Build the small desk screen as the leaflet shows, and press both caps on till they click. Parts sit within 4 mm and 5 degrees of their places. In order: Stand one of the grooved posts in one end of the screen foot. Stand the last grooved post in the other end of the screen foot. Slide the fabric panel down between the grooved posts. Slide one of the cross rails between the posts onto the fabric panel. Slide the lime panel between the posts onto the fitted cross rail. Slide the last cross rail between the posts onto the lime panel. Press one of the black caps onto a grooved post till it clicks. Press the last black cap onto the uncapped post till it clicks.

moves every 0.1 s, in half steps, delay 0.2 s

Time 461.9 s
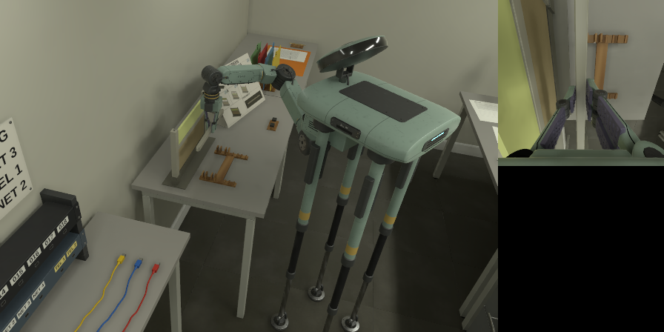C536 R475740655501600500597499476015e552696694

R444426516
R459444512
R474464508
R487484505
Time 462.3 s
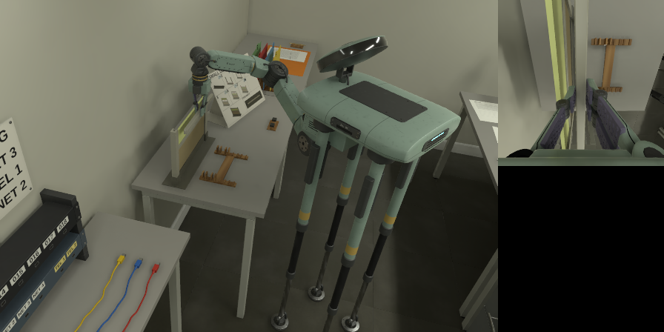C536 R462724659501600500597499476015e543690685

R495494502500500500500
hold
hold
R492500503
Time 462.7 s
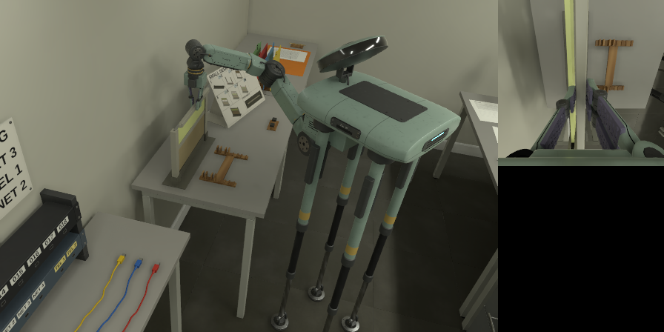C536 R460721660500600500597500476015e542690683

R482500505
R473502505
R474504504502500501500
R483510503
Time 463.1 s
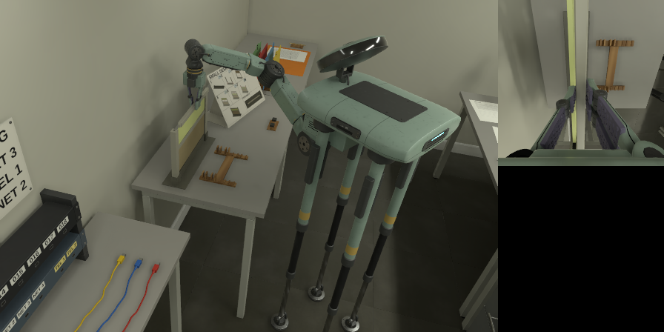C536 R458721660501600500597499476015e539690682

R493514501
R499518502
R500518500e500516509
R500520500
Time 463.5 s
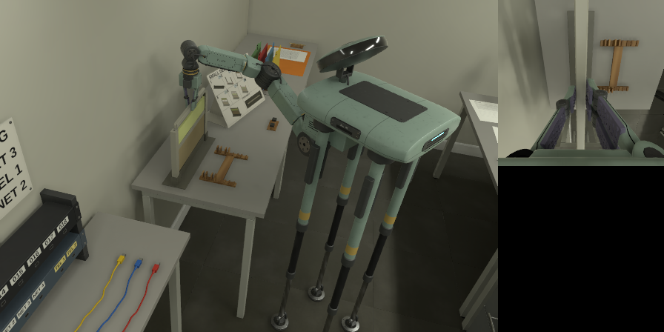C536 R455724661500600501597500476015e538691681

R500518500
R500516500
R501514498
R500508500
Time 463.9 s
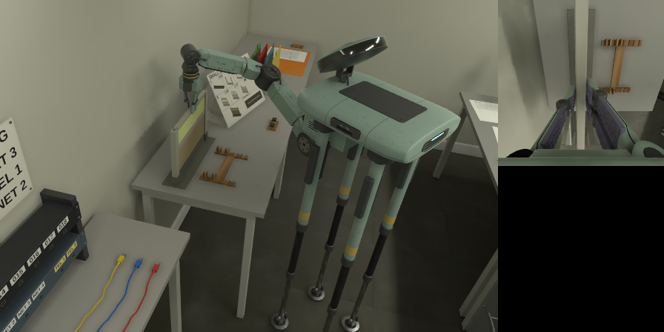C536 R455727661500600501597500476015e538694683

hold
R500502500
hold
R500502500500500500518
hold
